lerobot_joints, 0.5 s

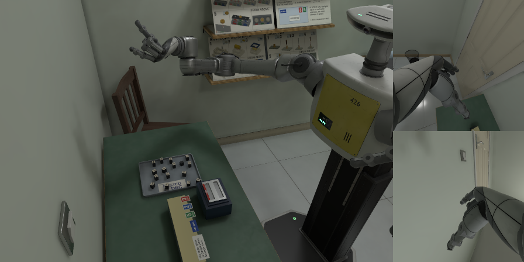R joints 39 68 -19 110 4 -10 -58, 717 -347 635, 76 -8 64, 35 89 -30, 74, tips 9 -10 133, 17 112 134, 7 47 81, -11 43 71. L joints 17 126 15 113 -83 76 -45, 501 378 584, 68 -32 -66, -19 -94 27, 104, tips 9 10 133, 25 -112 135, 6 -113 135, -11 -113 131. Torso joints 764. Base. Camera 888 542 939, -31 -73 -61, -92 39 0
{"right_j1.pos": 38.7, "right_j2.pos": 67.6, "right_j3.pos": -19.4, "right_j4.pos": 109.6, "right_j5.pos": 4.2, "right_j6.pos": -9.9, "right_j7.pos": -57.8, "right_grip.pos": 71, "right_thumb_x.pos": 8.7, "right_thumb_y.pos": -10.1, "right_thumb_z.pos": 133.0, "right_index_x.pos": 16.6, "right_index_y.pos": 112.3, "right_index_z.pos": 133.9, "right_middle_x.pos": 6.6, "right_middle_y.pos": 47.0, "right_middle_z.pos": 80.6, "right_ring_x.pos": -10.8, "right_ring_y.pos": 43.3, "right_ring_z.pos": 71.4, "left_j1.pos": 16.5, "left_j2.pos": 126.0, "left_j3.pos": 15.4, "left_j4.pos": 113.1, "left_j5.pos": -82.9, "left_j6.pos": 76.5, "left_j7.pos": -45.4, "left_grip.pos": 100, "left_thumb_x.pos": 8.8, "left_thumb_y.pos": 9.9, "left_thumb_z.pos": 133.1, "left_index_x.pos": 24.9, "left_index_y.pos": -112.5, "left_index_z.pos": 134.8, "left_middle_x.pos": 6.5, "left_middle_y.pos": -112.5, "left_middle_z.pos": 135.3, "left_ring_x.pos": -11.4, "left_ring_y.pos": -113.3, "left_ring_z.pos": 131.3, "t1.pos": 763.8, "forward.pos": 0.0, "left.pos": 0.0, "turn_left.pos": 0.0}

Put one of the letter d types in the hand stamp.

{"right_j1.pos": 39.4, "right_j2.pos": 66.0, "right_j3.pos": -23.7, "right_j4.pos": 114.3, "right_j5.pos": 43.0, "right_j6.pos": -51.4, "right_j7.pos": -40.6, "right_grip.pos": 71, "right_thumb_x.pos": 8.8, "right_thumb_y.pos": -9.9, "right_thumb_z.pos": 133.1, "right_index_x.pos": 16.6, "right_index_y.pos": 112.3, "right_index_z.pos": 133.8, "right_middle_x.pos": 6.2, "right_middle_y.pos": 46.6, "right_middle_z.pos": 80.9, "right_ring_x.pos": -11.1, "right_ring_y.pos": 43.3, "right_ring_z.pos": 71.7, "left_j1.pos": 16.4, "left_j2.pos": 126.1, "left_j3.pos": 15.4, "left_j4.pos": 113.0, "left_j5.pos": -82.8, "left_j6.pos": 76.4, "left_j7.pos": -45.4, "left_grip.pos": 100, "left_thumb_x.pos": 8.8, "left_thumb_y.pos": 9.9, "left_thumb_z.pos": 133.1, "left_index_x.pos": 24.9, "left_index_y.pos": -112.5, "left_index_z.pos": 134.8, "left_middle_x.pos": 6.5, "left_middle_y.pos": -112.5, "left_middle_z.pos": 135.3, "left_ring_x.pos": -11.4, "left_ring_y.pos": -113.3, "left_ring_z.pos": 131.3, "t1.pos": 763.5, "forward.pos": 0.0, "left.pos": 0.1, "turn_left.pos": 0.0}
